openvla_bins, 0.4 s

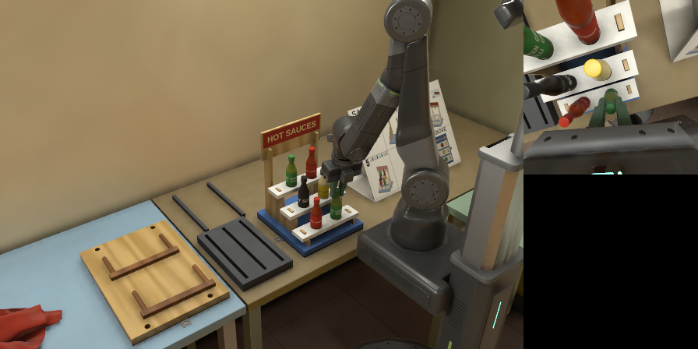R 226 54 1569, -4 75 66, 92 -23 31, 17. Base. Camera 1844, -3 -85 -53

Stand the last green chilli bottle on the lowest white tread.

128 128 128 127 128 128 94 128 128 128
